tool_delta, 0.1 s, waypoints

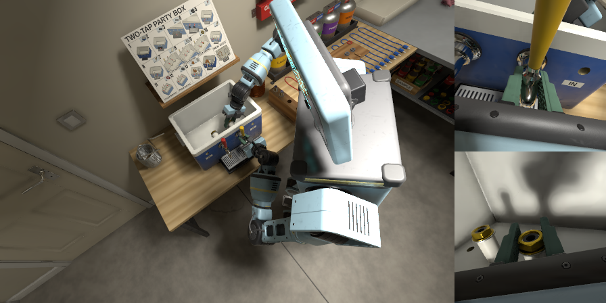R -143 933 661, -42 87 -26, 72 50 48, 30. L -66 916 558, -53 36 77, 83 3 56, 23. Base. Camera 1079, -14 87 46, 99 16 0

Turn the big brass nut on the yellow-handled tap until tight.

R500499500499500500470 L500499501500500499477 B500500500
